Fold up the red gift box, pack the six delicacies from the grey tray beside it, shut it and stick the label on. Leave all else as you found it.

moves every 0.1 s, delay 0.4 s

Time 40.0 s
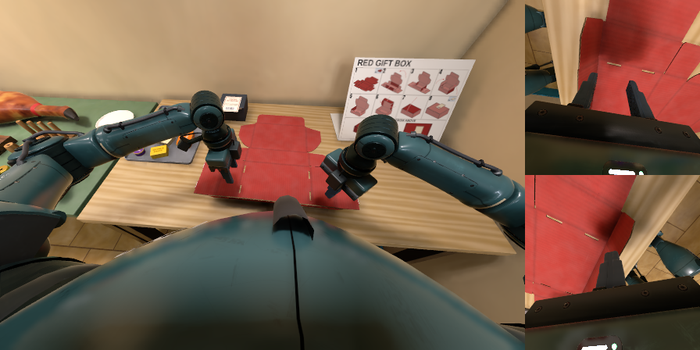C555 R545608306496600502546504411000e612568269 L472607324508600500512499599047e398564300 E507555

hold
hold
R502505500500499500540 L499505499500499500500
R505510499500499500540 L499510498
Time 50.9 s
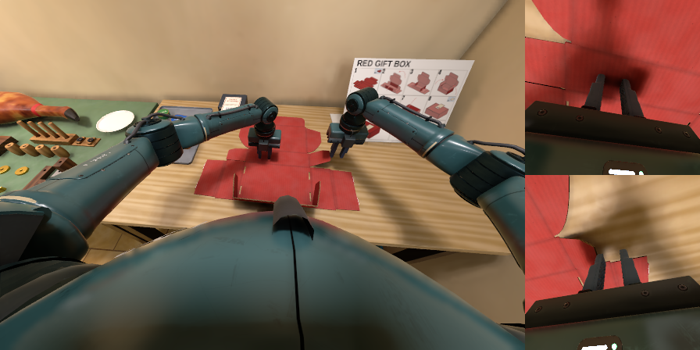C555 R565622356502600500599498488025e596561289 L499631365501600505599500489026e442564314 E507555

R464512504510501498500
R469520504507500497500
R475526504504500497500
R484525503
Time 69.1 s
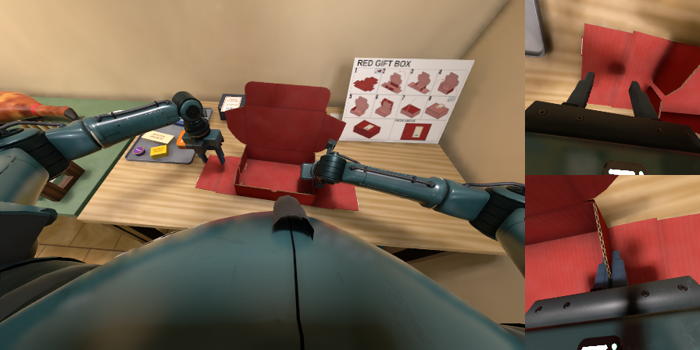C555 R542632340506586551599500488002e604570277 L455619348510599499598490483056e394558300 E507555

L494513502501499506500
L488514502501500507500
L491509502
hold
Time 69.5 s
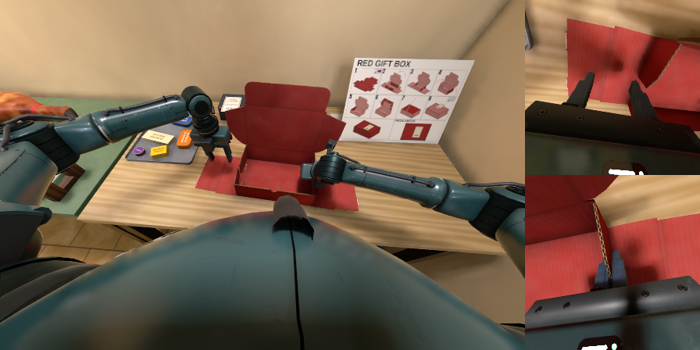C555 R542632340506586551599500488002e603570277 L462617347508600499598491483056e398557303 E507555

hold
hold
hold
L500501501
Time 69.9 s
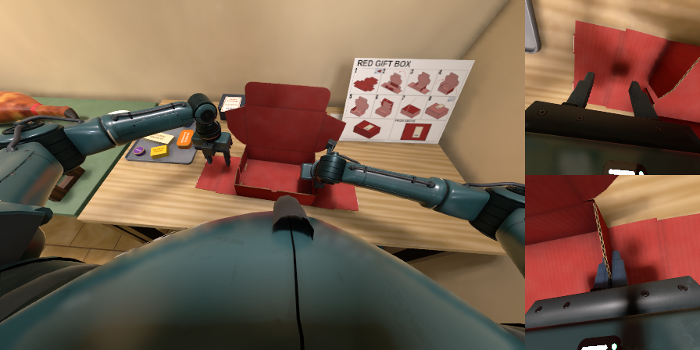C555 R542632340506586551599500488002e604570277 L458621348500600500599500483056e399558303 E507555

hold
L500502501
hold
L500501501
hold
L498499501
L490496503499499495500
L480494505498499490500
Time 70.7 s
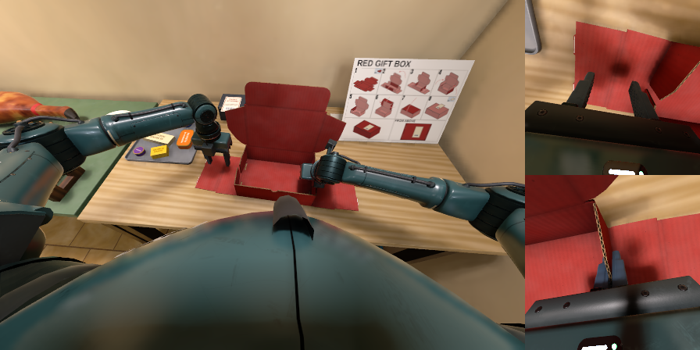C555 R542632340506586551599500488002e604570277 L458622348500600500599500483056e399558303 E507555

L471506505498500492500
L470519505
L482523503
L494521502
L500520501
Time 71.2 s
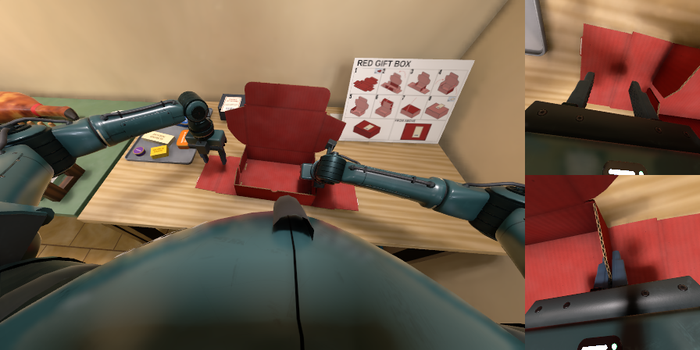C555 R542632340506586551599500488002e603570277 L454620349508600499598492484056e394557300 E507555

L500517500
L500511500
hold
hold
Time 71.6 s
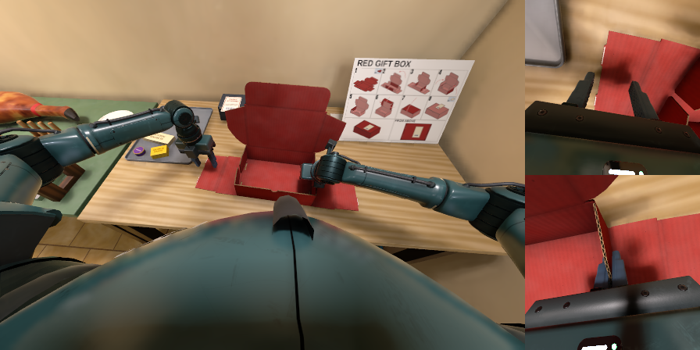C555 R542632340506586551599500488002e604570277 L446629350510599498598490484056e392560297 E507555

L503504500
L507502499
L512501499
L515501498500500498500
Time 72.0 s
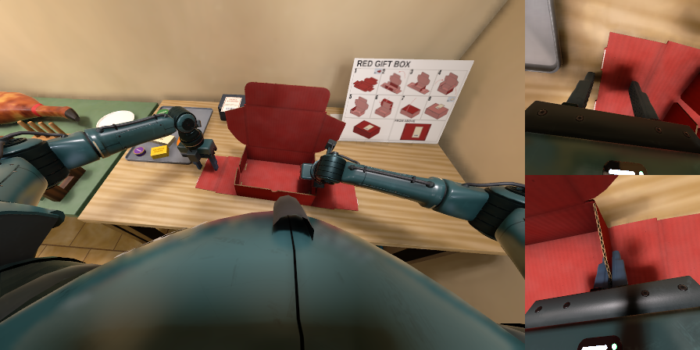C555 R542632340506586551599500488002e603570277 L446631351509600499598491484056e392561297 E507555

L510501499
L507500499
hold
hold
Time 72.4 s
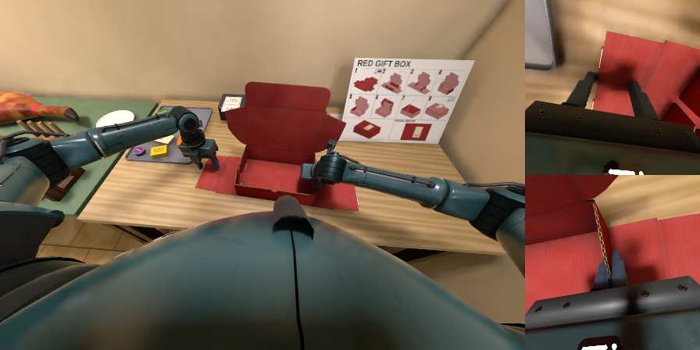C555 R542632340506586551599500488002e604570277 L448631350509600498598491484056e393561297 E507555

hold
L507499499
L507497499
L507494500
L508492500
L508491499e499494502
L509491499
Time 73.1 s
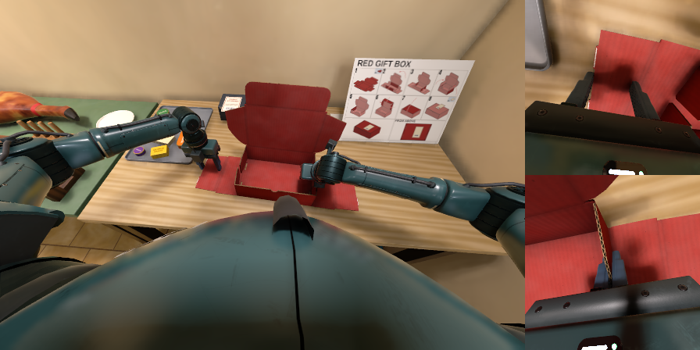C555 R542632340506586551599500488002e604570277 L449631350508600499598491484058e393561298 E507555

L509493499
L509496499
hold
hold
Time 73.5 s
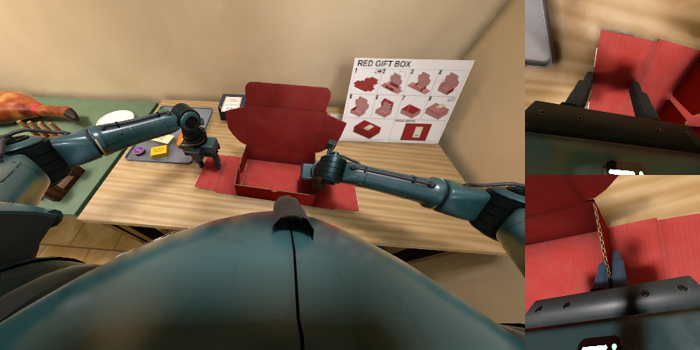C555 R542632340506586551599500488002e604570277 L449629350508600499598492485058e393560298 E507555

hold
L510494499
L513489499
L515487498
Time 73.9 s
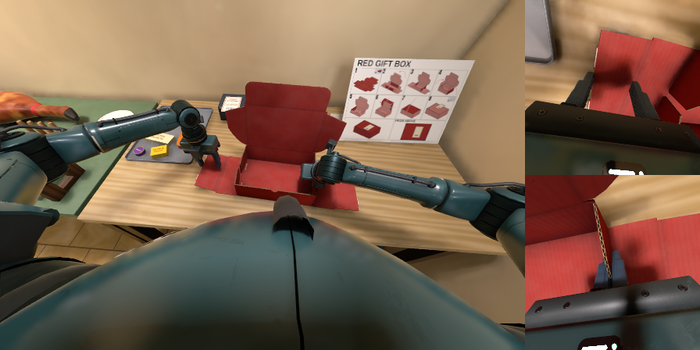C555 R542632340506586551599500488002e604570277 L449627350508600499598492485058e393559298 E507555

L516488498
L518490498
L519491497
L520493497
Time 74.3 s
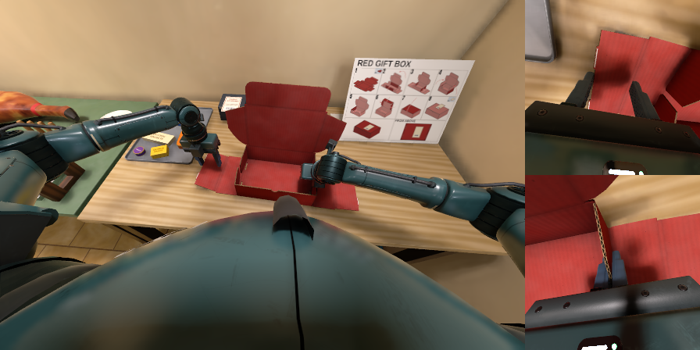C555 R543632340506586551599500488002e604570277 L450624350508600499598492485058e393558299 E507555

L521496497
L521499497
L520502497
L514508498500501500500
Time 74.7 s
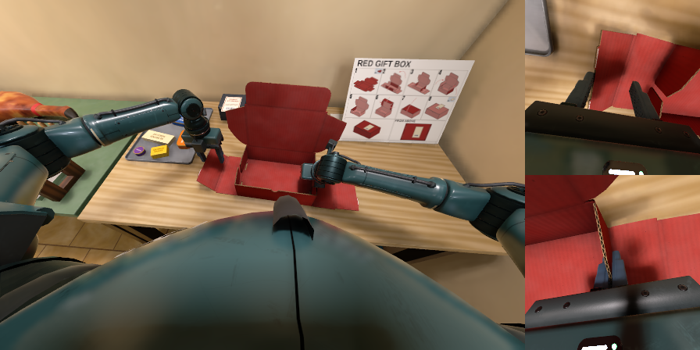C555 R543632340506586551599500488002e604570277 L454618349508600499599492485058e394557300 E507555

L507515499500501502500
L499521501500501504500
L492521502500500504500
L493509502501500502500
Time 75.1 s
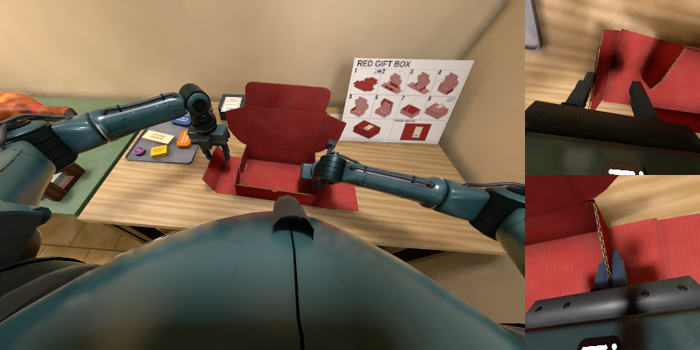C555 R542632340506586551599500488002e604570277 L460615348508600499599492485057e397556303 E507555

L497503501
hold
hold
L500501500500500500460
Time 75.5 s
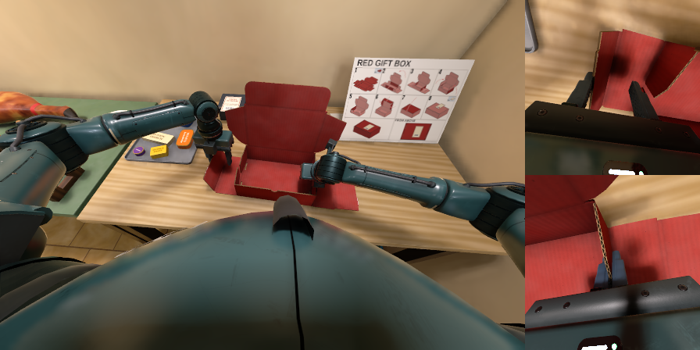C555 R542632340506586551599500488002e604570277 L459621348500600500599500484056e400558304 E507555

L500501500500500500460
L500501501499500500460
L501501500499500500460
L501501501500500500463
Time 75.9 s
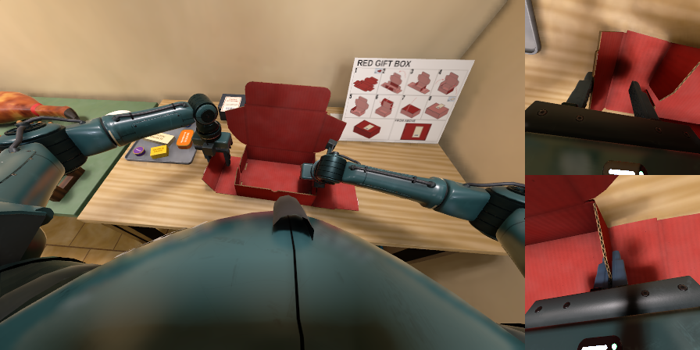C555 R542632340506586551599500488002e604570277 L458621348500600500599500484056e399558303 E507555

L501501501
hold
hold
hold
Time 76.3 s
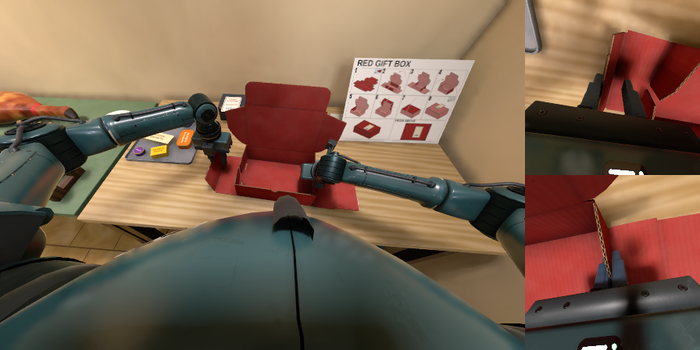C555 R542632340506586551599500488002e604570277 L458621348500600500599500484028e399558303 E507555

hold
L500500501
L503492499500500502500
L507482498500500504500
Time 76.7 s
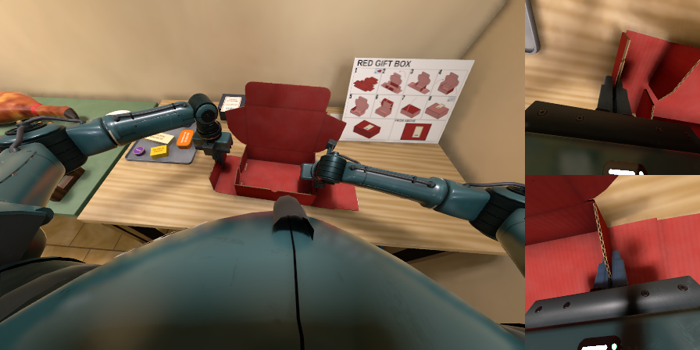C555 R542632340506586551599500488002e604570277 L459621348500600500599500484002e399558303 E507555

L513475498501500505500
L518472497501500505500e514486513
L524474497501500504500
L528478496501500504500
